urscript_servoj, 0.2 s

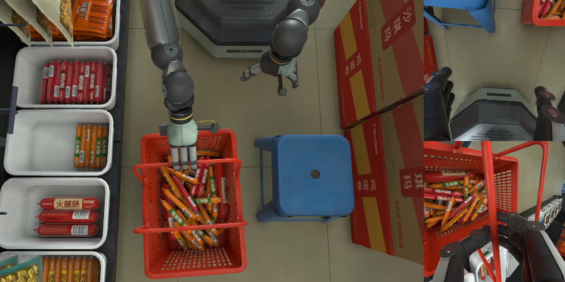R joints 25 11 -25 59 -4 -35 27, 737 -199 397, 70 4 -72, 71 5 70, 5, tips 0 -13 144, 23 10 146, 0 10 146, -23 10 146. L joints 10 -4 -25 84 -1 -94 116, 483 43 393, 0 0 -100, 0 -100 0, 126, tips 0 76 145, 23 -74 147, 0 -74 147, -23 -74 147. Torso joints 454. Camera 830 -130 1270, -18 0 -98, 0 100 0
servoj([0.4289, 0.2005, -0.4396, 1.0309, -0.0692, -0.6170, 0.4684]) # right
rq_move(245) # right
set_thumb([0.000, -0.013, 0.144]) # right
set_index([0.023, 0.010, 0.146]) # right
set_middle([0.000, 0.010, 0.146]) # right
set_ring([-0.023, 0.010, 0.146]) # right
servoj([0.1664, -0.0763, -0.4287, 1.4590, -0.0165, -1.6411, 2.0218]) # left
rq_move(0) # left
set_thumb([0.000, 0.076, 0.145]) # left
set_index([0.023, -0.074, 0.147]) # left
set_middle([0.000, -0.074, 0.147]) # left
set_ring([-0.023, -0.074, 0.147]) # left
set_torso([0.454])

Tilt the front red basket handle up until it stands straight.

servoj([0.4899, 0.1729, -0.4548, 0.9214, -0.0327, -0.5206, 0.4492]) # right
rq_move(255) # right
set_thumb([0.000, -0.010, 0.143]) # right
set_index([0.023, 0.008, 0.146]) # right
set_middle([0.000, 0.008, 0.146]) # right
set_ring([-0.023, 0.008, 0.146]) # right
